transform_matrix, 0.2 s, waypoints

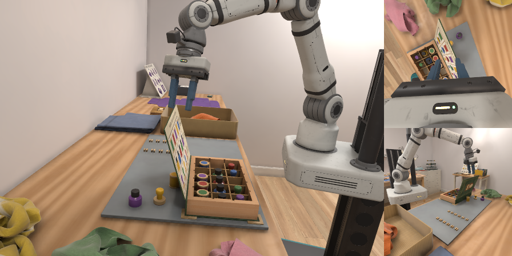R 486 467 263, 3 29 -96, 99 -11 0, 36. Camera 286 1101 402, 24 -93 -29, -96 -27 7
matrix: 0.105 0.994 0.031 0.486 0.951 -0.110 0.289 0.467 0.291 -0.001 -0.957 0.263; gripper: 0.036

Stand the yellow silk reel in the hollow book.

matrix: -0.052 0.998 -0.021 0.507 0.942 0.056 0.332 0.469 0.333 -0.003 -0.943 0.269
